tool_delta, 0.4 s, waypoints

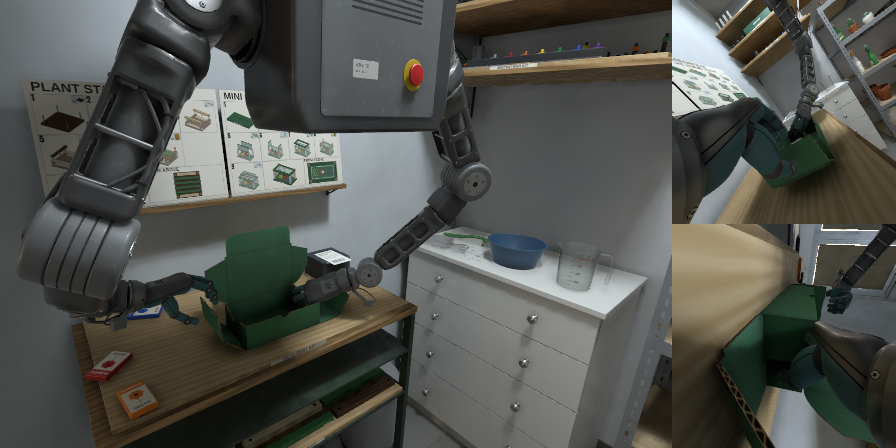R -90 523 975, -63 52 57, -71 -8 -70, 0, tips 15 42 123, 22 53 126, 7 53 126, -12 53 122. L -294 440 762, 47 79 39, -59 61 -52, 43, tips 16 -19 124, 21 -77 125, 4 -77 126, -13 -77 121. Base. Camera 1446, 1 29 96, 100 -2 0

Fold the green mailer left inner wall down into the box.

R509498500501496499500t505533481i498478489m499488493r501495497 L498557499500500500503t499502501i500500500m500500500r500499500 B500500500
